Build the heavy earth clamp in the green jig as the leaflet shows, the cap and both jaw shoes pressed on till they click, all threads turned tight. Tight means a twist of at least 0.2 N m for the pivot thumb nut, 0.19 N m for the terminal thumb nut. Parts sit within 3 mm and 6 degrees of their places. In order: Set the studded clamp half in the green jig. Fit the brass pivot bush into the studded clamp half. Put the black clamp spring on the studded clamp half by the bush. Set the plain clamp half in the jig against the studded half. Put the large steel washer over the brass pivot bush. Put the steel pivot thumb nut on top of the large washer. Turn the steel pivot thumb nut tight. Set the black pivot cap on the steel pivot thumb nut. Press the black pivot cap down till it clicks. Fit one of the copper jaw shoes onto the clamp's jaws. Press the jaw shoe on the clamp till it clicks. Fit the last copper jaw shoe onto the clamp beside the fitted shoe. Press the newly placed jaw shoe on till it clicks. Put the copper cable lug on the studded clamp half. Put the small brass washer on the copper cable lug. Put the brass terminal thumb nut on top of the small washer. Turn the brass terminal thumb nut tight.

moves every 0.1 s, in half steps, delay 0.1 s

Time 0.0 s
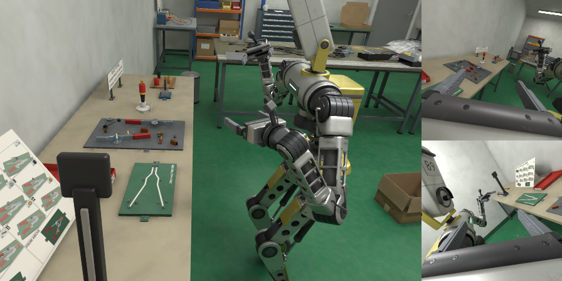C528 R554575583475507403412541525110e591639630 L530590462453507588588498548110e597644425

hold
R500494500 L500494500
R500482500e500482500 L500482500e500482500
R500466500e501466498 L500466500e502464501
R500454500e499454502 L500454500e498454499
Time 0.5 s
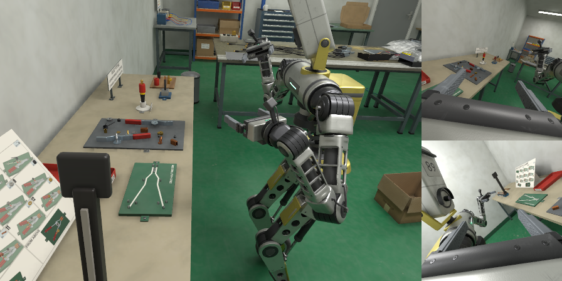C528 R554571583475507403412541525110e591637631 L530587462453507588588498548110e597643424

R500448500e497450508 L500448500e495452494
R500452500e498452506 L500452500e496454495
R500460500e500460500 L500460500e500460500
R500466500e502466494 L500466500e502464504
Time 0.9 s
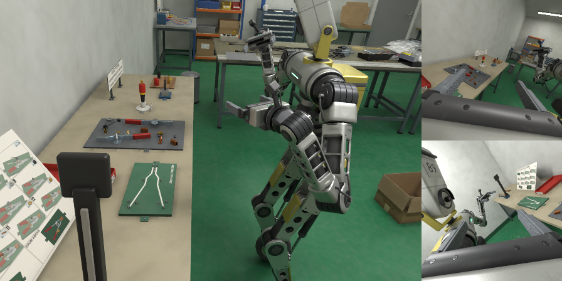C528 R554561583475507403412541525110e591626632 L530576462453507588588498547110e596633423

R500476500e504474488 L500476500e507470510
hold
hold
hold
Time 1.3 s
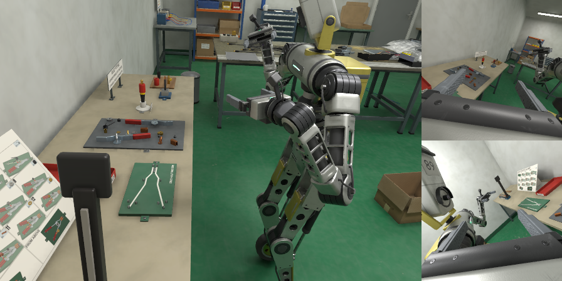C528 R554557583475507403412541525110e591621630 L530572462453507588588498548110e597627425

hold
hold
B502500499
B512500495
B527500489
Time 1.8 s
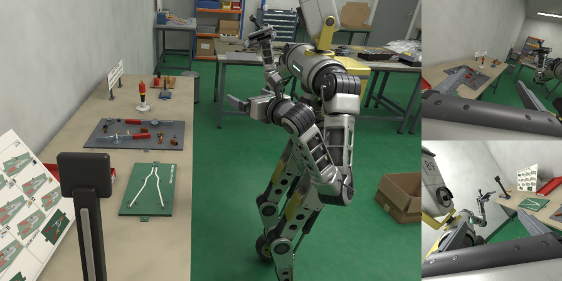C528 R554557583475507403412541525110e590621630 L529572462453507588588498547110e595627425

B541499483
B550499480
B553499479
B549499480
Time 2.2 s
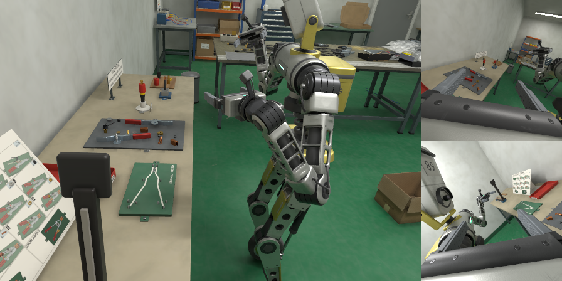C528 R538557585470507405414541530110e576621630 L507572465458507590590498543110e569627425

B539499484
B524500490
B509500498
B501500508
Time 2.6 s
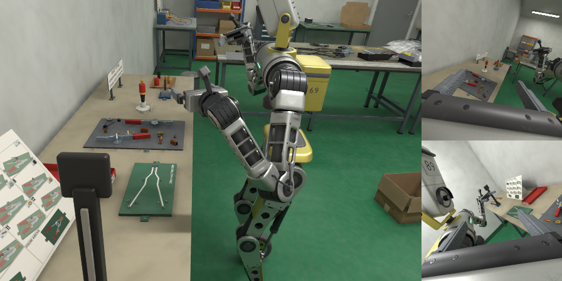C528 R525557588466507406415541534110e567621631 L489573469462507592592498539110e553627426

B501500521
B504500535
B507500547
R498500499 L501500498 B509501557
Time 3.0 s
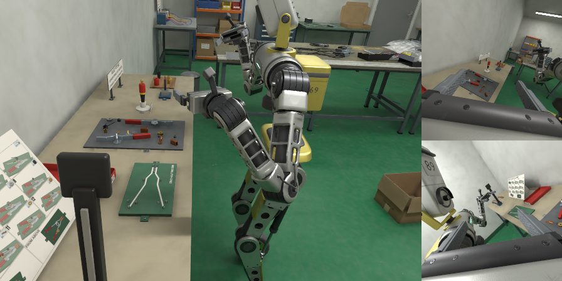C528 R520557583474507404413541527110e555621630 L494572462454507589589498546110e562627424

B511501564
L500500497 B512501570
R498500499 B512500573
B512500574
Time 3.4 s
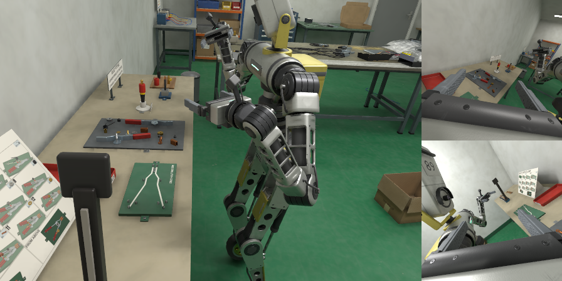C528 R507557572491507401409541511110e536621625 L502572448440507579580498561110e574627423

B511501572
B510501568
B509501561
B508500552
